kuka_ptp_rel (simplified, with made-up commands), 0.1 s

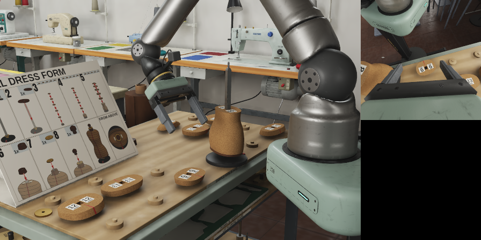R joints 69 36 24 112 -2 76 19, 278 -227 156, -33 60 -73, 88 48 0, 100. Torso joints 570. Base. Camera 580 881 492, -24 -93 -27, -97 25 -1

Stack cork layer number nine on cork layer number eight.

PTP_REL {A1 -2.25, A2 2.69, A3 -0.20, A4 -0.85, A5 -2.38, A6 -0.53, A7 -0.59}
